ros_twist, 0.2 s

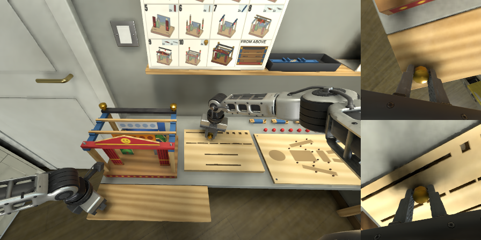R 510 -205 40, 0 0 -100, -38 -92 0, 26. L 275 267 20, 0 0 -100, -60 -80 0, 26. Base. Head -7 47. Camera 119 -10 595, 68 -8 -73, -12 -99 0

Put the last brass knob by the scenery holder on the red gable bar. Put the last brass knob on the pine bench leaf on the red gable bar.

right_twist: {linear: {x: -0.003, y: 0.001, z: 0.064}, angular: {x: 0.00, y: 0.00, z: 0.00}}
right_gripper: {position: 0.020}
left_twist: {linear: {x: 0.000, y: 0.001, z: 0.065}, angular: {x: 0.00, y: 0.00, z: 0.00}}
left_gripper: {position: 0.020}
cmd_vel: {linear: {x: 0.000, y: 0.000}, angular: {z: 0.00}}
head: {pan: 0.00, tilt: 0.00}
